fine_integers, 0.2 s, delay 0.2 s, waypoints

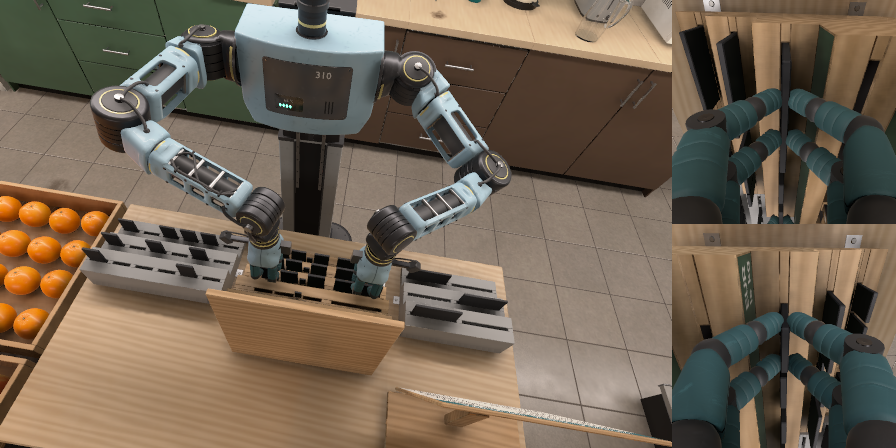R 462 -39 987, -1 0 -100, -100 5 1, 1, tips 19 -8 131, 19 10 131, -19 9 131, -19 -9 131. L 476 177 993, 0 -8 -100, 100 -5 0, 1, tips 19 10 130, 19 -8 131, -19 -9 131, -19 9 131. Base. Camera 858 76 1754, -58 3 -82, -8 99 9
46220,-3852,98715,21651,-22669,-187,126,1857,-757,13136,1857,989,13106,-1857,881,13087,-1857,-871,13060,47578,17705,99314,22313,21259,-853,150,1856,971,12992,1857,-799,13058,-1857,-862,13119,-1857,891,13138,0,0,0

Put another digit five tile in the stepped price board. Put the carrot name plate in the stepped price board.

46088,-3883,100065,21650,-22671,-186,2025,1857,-1914,13148,1857,2070,13132,-1857,1952,13115,-1857,-1935,13085,47428,17877,100656,22285,21238,-882,1884,1857,1915,13010,1857,-1862,13083,-1857,-1937,13048,-1857,1956,13067,52,-40,0
